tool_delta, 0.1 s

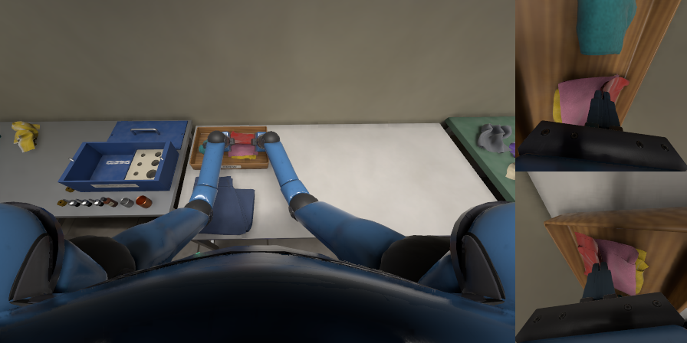R -15 740 604, -31 77 55, 0 58 -81, 2. L -154 743 606, 7 82 57, -4 -57 82, 3. Base. Head 0 60. Camera 821, 0 87 50, 100 0 0

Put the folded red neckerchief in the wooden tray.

R500512500497500501499 L500488500503502500497 E500500
